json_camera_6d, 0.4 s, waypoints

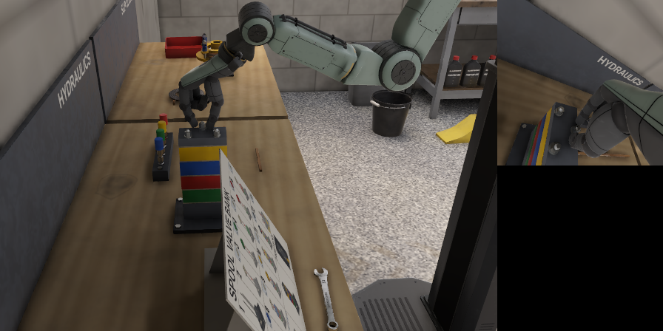R -109 -103 1124, 0 87 50, -95 -16 27, 8, tips 19 37 148, 21 75 150, 8 52 89, -13 48 80. Base. Camera 733, 1 -87 -50
{"arm": {"position": [-0.109, -0.103, 1.124], "rotation": [-0.315, 0.475, -0.822, -0.949, -0.162, 0.270], "gripper": 0.008, "thumb": [0.019, 0.037, 0.148], "index": [0.021, 0.075, 0.150], "middle": [0.008, 0.052, 0.089], "ring": [-0.013, 0.048, 0.080]}, "base": [0.000, 0.000, 0.000]}

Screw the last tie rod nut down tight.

{"arm": {"position": [-0.108, -0.101, 1.125], "rotation": [-0.304, 0.478, -0.824, -0.953, -0.157, 0.260], "gripper": 0.005, "thumb": [0.019, 0.040, 0.148], "index": [0.021, 0.073, 0.150], "middle": [0.008, 0.053, 0.089], "ring": [-0.013, 0.048, 0.080]}, "base": [0.000, 0.000, 0.000]}
